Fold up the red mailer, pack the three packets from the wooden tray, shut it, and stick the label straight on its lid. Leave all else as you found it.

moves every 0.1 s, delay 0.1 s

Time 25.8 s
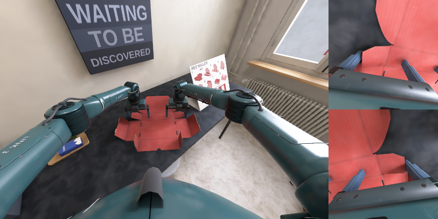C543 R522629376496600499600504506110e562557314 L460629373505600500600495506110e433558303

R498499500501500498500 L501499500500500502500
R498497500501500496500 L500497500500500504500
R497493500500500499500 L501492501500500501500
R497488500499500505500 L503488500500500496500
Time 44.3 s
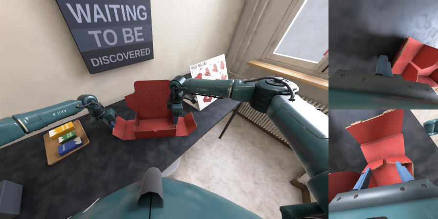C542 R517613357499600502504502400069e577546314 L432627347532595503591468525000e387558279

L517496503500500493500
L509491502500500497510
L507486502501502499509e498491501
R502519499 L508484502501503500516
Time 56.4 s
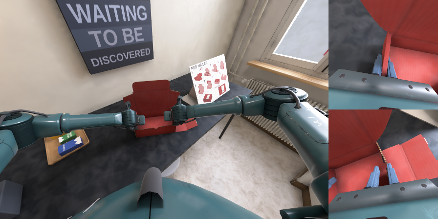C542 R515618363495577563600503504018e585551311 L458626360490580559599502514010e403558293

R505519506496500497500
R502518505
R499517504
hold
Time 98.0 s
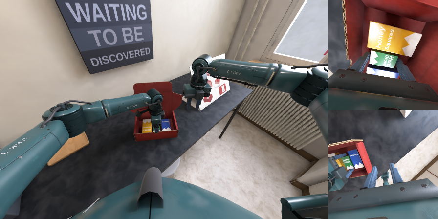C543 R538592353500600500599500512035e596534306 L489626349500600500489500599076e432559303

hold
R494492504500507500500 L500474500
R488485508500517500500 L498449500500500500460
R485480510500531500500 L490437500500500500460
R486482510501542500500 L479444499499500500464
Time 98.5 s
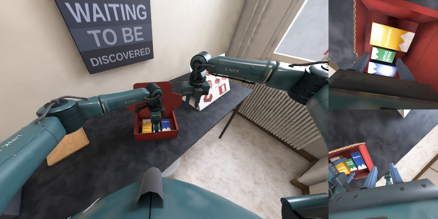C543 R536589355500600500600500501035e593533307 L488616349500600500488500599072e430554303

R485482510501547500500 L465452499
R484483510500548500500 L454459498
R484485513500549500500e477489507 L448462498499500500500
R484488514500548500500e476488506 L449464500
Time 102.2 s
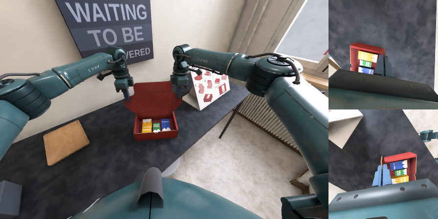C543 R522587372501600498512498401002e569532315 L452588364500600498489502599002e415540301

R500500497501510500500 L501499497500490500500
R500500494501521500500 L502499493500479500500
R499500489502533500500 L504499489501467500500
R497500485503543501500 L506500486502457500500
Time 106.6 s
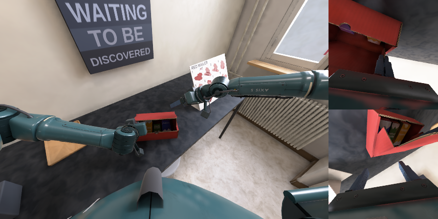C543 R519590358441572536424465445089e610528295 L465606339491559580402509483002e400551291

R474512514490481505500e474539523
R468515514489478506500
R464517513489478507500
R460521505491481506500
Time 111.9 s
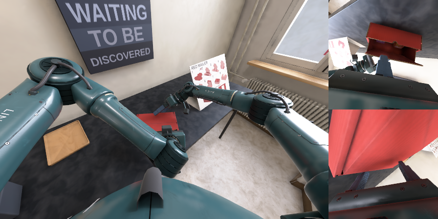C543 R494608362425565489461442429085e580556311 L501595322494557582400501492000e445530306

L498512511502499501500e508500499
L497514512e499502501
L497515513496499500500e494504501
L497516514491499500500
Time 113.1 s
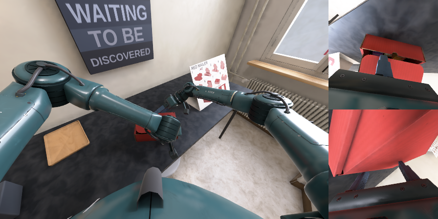C543 R494609362425565489461442429084e580556311 L500607330495584554400500491000e435532305

L499502508484500499500
L500500506
hold
hold
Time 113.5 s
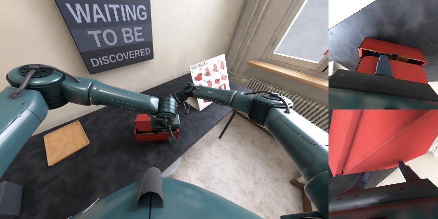C543 R494609362425565489461442429084e580556311 L500608332497594534400500491000e432533305

hold
R498502497502497500500 L500501504
R497503496504495501500 L500504505
R496506496507492501500 L500509504
R496509496509491501500 L500512502
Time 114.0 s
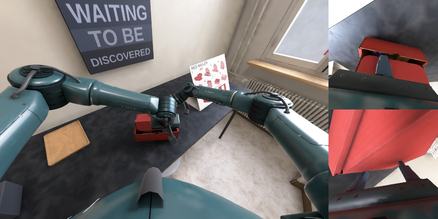C543 R494609362425565488463444426084e580557311 L500609333497594534400500491000e432534305

R497510496510491501500 L500508500
R497510497510491502500 L500503499500499499500
R498509498509492501500 L501500497
R498509499508493501500 L500498496
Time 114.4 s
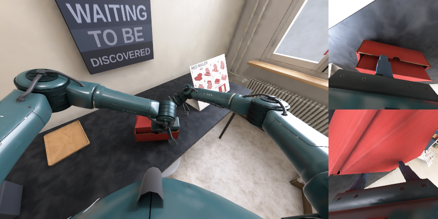C543 R492611361424564488474454415084e579559311 L500612332497594534400500491000e432536305

R498508499506494500500 L501495493
R499506499504496500500 L501491490
L501484490e500488499
L500479492e498484498
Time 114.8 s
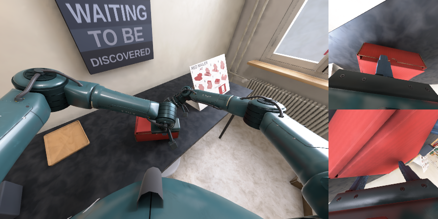C543 R492613360424564487482461410084e578561311 L500611329497594534400500491000e432535305

R500503500 L501485496
L500495499
hold
L500500500
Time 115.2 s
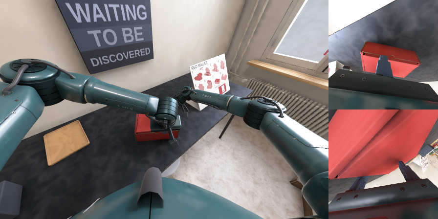C543 R492613360424564487482461410084e578561311 L500604327497594534400500491000e432530305

L499500502499500500500
L494502512494500500500
L487505522488499499500
L484506527486499498500
L485507526487499498500
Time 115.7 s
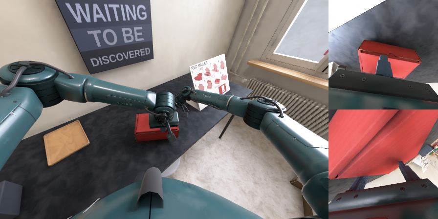C543 R492613360424564487482461410084e578561311 L498605332497596526400500490000e429532304

L491512517492500499500
R502499500501500499500 L497517506
R508484502502499497500 L500516500
R517468504503497494500 L500511500
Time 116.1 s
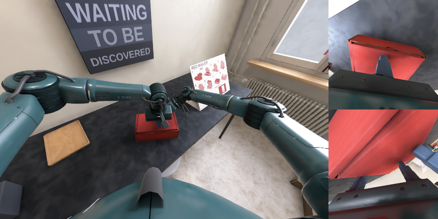C543 R492613360425564487482461410083e579561310 L494610339499599514401501490000e427537304

R530466502509492481500 L500508500
R540475498514487468461 L500507500
R546480497518484460500
R546484497517484461500e495449501
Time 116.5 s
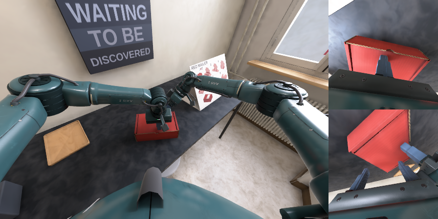C543 R503601360444582489484477404078e583545312 L494613339499599514401501490000e428539305

R530490499511490475500e496467499
R512496500504496490500
hold
hold
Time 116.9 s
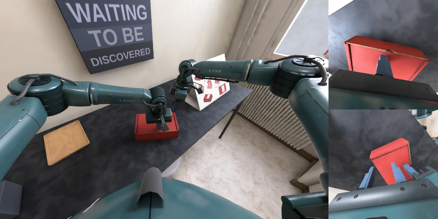C543 R515596359479598498493497400044e582531312 L494613339499599514401501490000e428539305

hold
hold
R499501501
hold
R499501500
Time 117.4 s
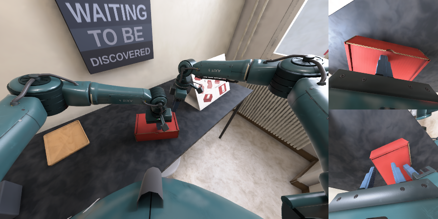C543 R515596359480598498494497400044e582531312 L494613339499599514401501490000e428539305

hold
hold
hold
L500490499499500500528
L498475497
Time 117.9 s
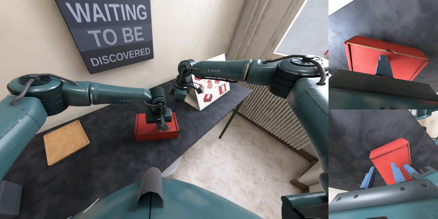C543 R515596359480598498494497400044e582531312 L494613339499599514401501490000e428539305

L486462493
L471461487
L453473483
L442486481e444487474
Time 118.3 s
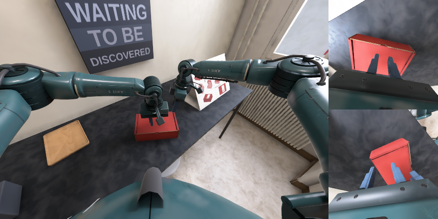C543 R515596359479598498494497400044e582531312 L488600335499599514401501490028e420531302

L435495479e441492467
L435496479500500501500
L435497478
L436497478
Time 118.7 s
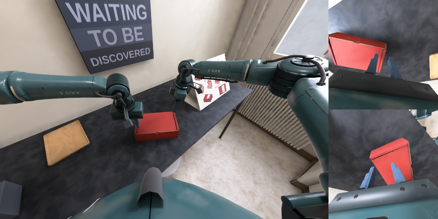C543 R515596359479598498494497400044e582531312 L463596327499599514401501490028e397528289

L435497478
L436497479
L435497479e466507439
L435496479
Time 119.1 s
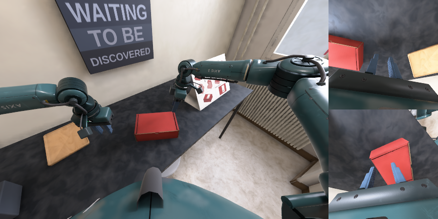C543 R515596359479598498494497400044e582531312 L436594318499599515401501490028e377531267

L436496479
L436497479
L436497479
L440496480
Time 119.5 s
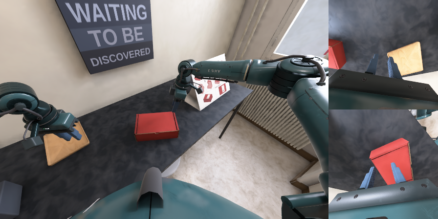C543 R515596359479598498494497400044e582531312 L409593308499599514401501490028e367536240

L462498487
L486499496
hold
L500500501
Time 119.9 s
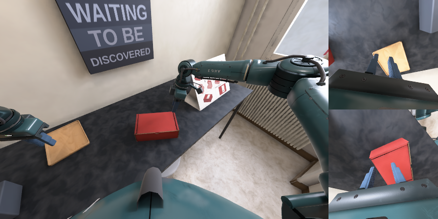C543 R515596359479598498494497400044e582531312 L393592303499599514401501490028e366540226

hold
B499497504
B499492512
B498486521
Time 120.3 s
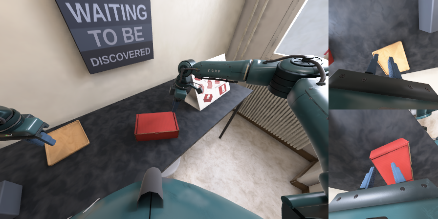C543 R515596359480598498494497400044e582531312 L393592303499599514401500490028e367540226

B498481530
B497476537
B496471544
B496468549
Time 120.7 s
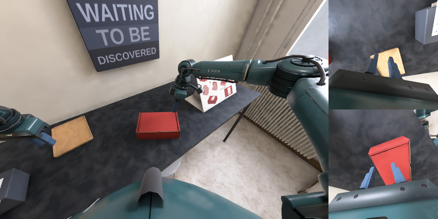C543 R515596359480598498494497400044e582531312 L393592303499599514401500490028e366540226

B496465553
B496463556
B496463557
B496463557
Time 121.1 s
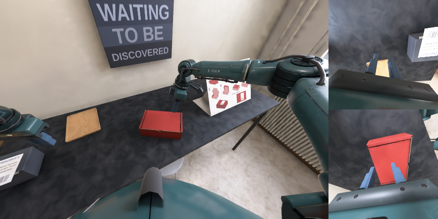C543 R515596359480598498494497400044e582531312 L393592303499599514401500490028e366540226

B496463556
B496465553
B497468549
B497472544
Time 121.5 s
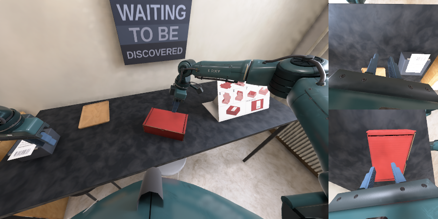C543 R515596359479598498494497400044e581531312 L393592303499599514401500490028e366540226

B497476537
B497481529
B498487521
B499492512
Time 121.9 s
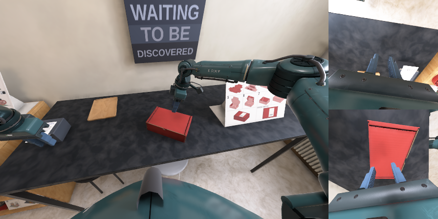C543 R515596359480598498494497400044e581531312 L393592303499599514401500490028e366540226

hold
hold
hold
hold
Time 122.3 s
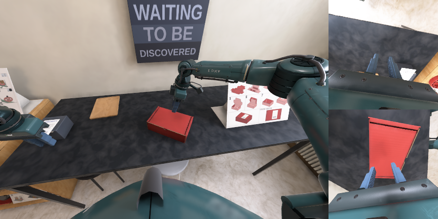C543 R515596359479598498494497400044e582531312 L393592303499599514401500490028e366540226

hold
L488501497502498499500
L476503494505494496500
L470505494512484488500
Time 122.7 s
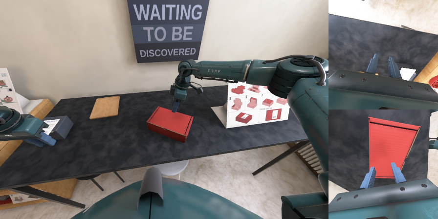C543 R515596359479598498494497400044e582531312 L391592302499599515401501489028e366541224

L470505496519474481500
L469505498524469477500e517523443
L469505500525468477500
L470506503525468477500
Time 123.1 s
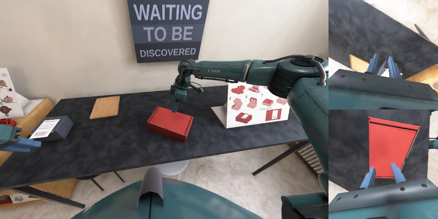C543 R515596359479598498494497400044e582531312 L379594300513591540412529462028e371547204

L471507506524468477500e521525466
L473508511525468477500e519527476
L474510514525468477500e517527484
L477512517524468478500e513525492
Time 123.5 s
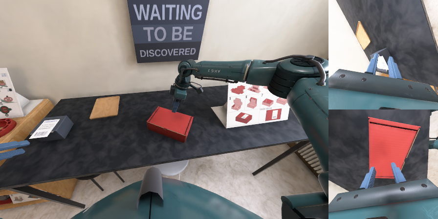C543 R515596359479598498494497400044e582531312 L367597303512565575452570447028e379557190

L480512520523469479500e507520501
L482512521519475483500e500515510
L483510520514483488500e500520514
L489506513507491494500e501518511
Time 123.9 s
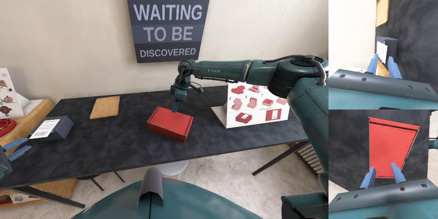C543 R515596359479598498494497400044e582531312 L358603311490536593497593463028e382567189

L496503505e502509504
Le501502500
hold
L500500500500500500500
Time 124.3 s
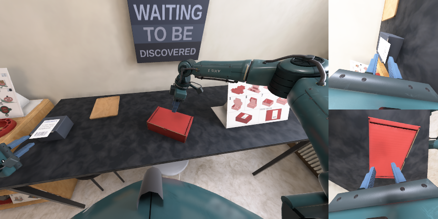C543 R515596359479598498494497400044e582531312 L355605314484531594505595469028e383571192

L500500501501500500500e500500500
L499502503502501500500e499501503
L496504503502500501500e504511504
L492504502503499502500e526546505
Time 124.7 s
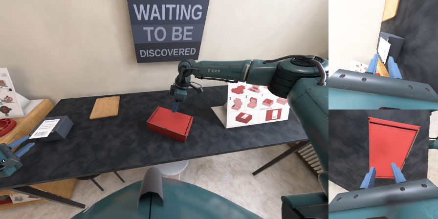C543 R515596359479598498494497400044e582531312 L355605314485530594505595471028e383571193

L495507504503500501500e545571513
L499510507503501500500e536554517
L500509509503501500500e514522514
L497507513504500501500e505513515
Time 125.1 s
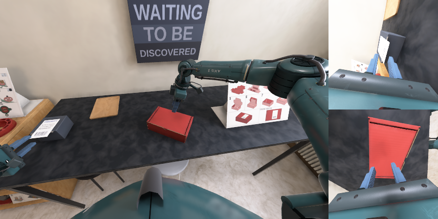C543 R515596359480598498494497400044e582531312 L354608317485526595504597475028e395592197

L496505517504499501490e509519522
L497503515e510517521
L498501509501500500500e506510513
L499500504e502504506
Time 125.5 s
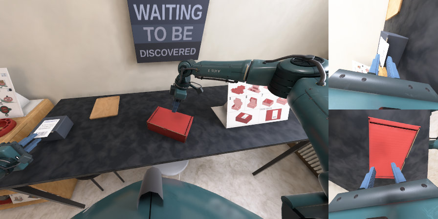C543 R515596359480598498494497400044e582531312 L353610323485521597503598479018e399598205

L500501501
hold
L500500499500500500482
hold
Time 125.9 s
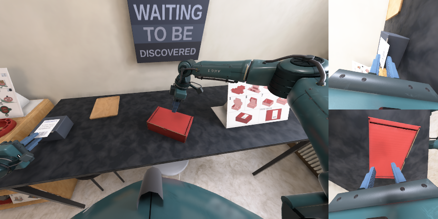C543 R515596359479598498494497400044e582531312 L353611324485521597503598480018e399600207

L500500500
hold
hold
L500502500499500500500
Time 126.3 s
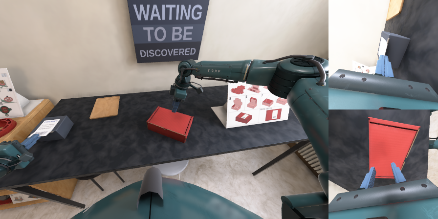C543 R515596359479598498494497400044e582531312 L352610324485520597503598480000e399600207

hold
hold
L500496499
L501488497e488486490
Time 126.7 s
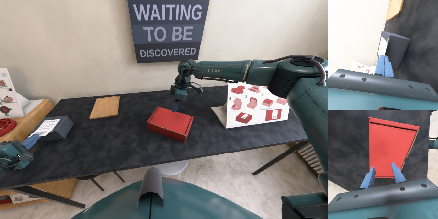C543 R515596359479598498494497400044e582531312 L353610324485520597503598480000e399600207

L504470494498502500500e471465479
L510457494496506500500e462451478
L517452497491512500500e464450487
L522452499486518500500e469456499
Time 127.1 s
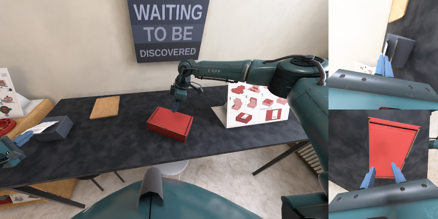C543 R515596359479598498494497400044e582531312 L354599322488523596503597477000e389587200

L524452499484521500500e472461509
L527456500485521500500e476466515
L540474509492519500500e483478517
L553494518499518499500e487482516
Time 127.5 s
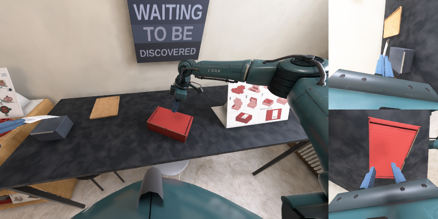C543 R515596359479598498494497400044e582531312 L364580321513543590494590458000e378570202

L561507524503517498500e486475515
L562508524504516498500e483463521
L562509524504516497500e482457530
R501500500 L560509523504516497500e485457540
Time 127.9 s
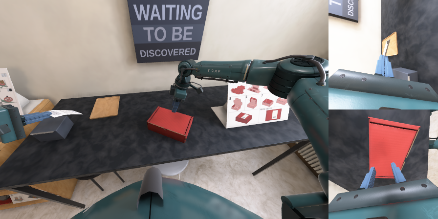C543 R515596359480598498494497400044e582531312 L387579330536541584485591462000e371559210

R506500498500503500500 L552508521503513498500
R512500495500506499500 L542505517503510499500
R516500493500508498500 L538505515502510499500
R517500494501508498500 L539506516502510498500e501481542
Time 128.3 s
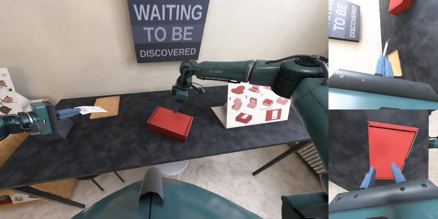C543 R517597358480598499490497401044e584531311 L410582339553536577481593469000e366542226

R518500493501509498500 L544506518503511498500e504492543
R519499492500509498500 L549507518503512498500
R521499492500510498500 L554506519503514498500
R524500491500512498500 L559507518503514497500
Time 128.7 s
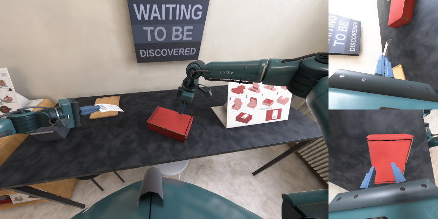C543 R525596355483599502477498403044e591528308 L427584346565532569479595476000e368536245

R525500491501512498500 L564507514503509498500
R523500491501511498500 L564507508503503498500
R513500494500507499500 L557506501502496499500
L549506497500491500500
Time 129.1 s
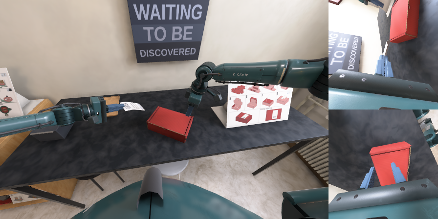C543 R535596351487599506461500408044e599527303 L453587352575528560478596482000e374543263

L546505494500488500500
R500500500 L548505492500487500500
L550505491500486500500
L555505490501485499500
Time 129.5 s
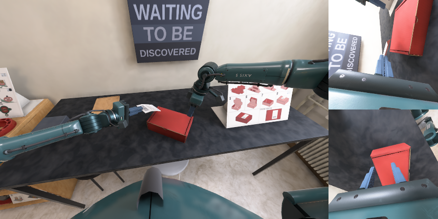C543 R536596351487599506459500409044e600527302 L474590350565529570480596479000e381564267

L561506489501484499500e559558521
L564506489500483499500e571552522
L563505488500483500500e578544518
L543505491500488500500e557528509
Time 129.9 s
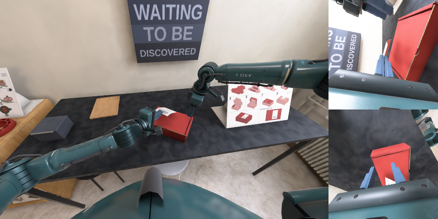C543 R536596351487599506459500409044e600527302 L499593346549528583486596476000e404588274

L518502495
hold
L499500500
hold
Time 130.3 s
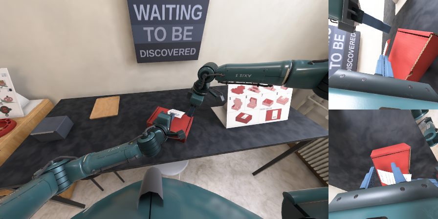C543 R536596351487599506459500409044e600527302 L510595344539528588489596475000e419595277

hold
L500500500
R501499500
hold
hold
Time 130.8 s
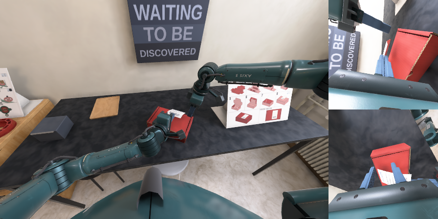C543 R536596351487599506459500409044e600527302 L510595344540528588489596475000e418595277

hold
L495504496499499501500
R497501502500500499500 L491508492498498501500
R482503509498500495500 L493512493496498502500
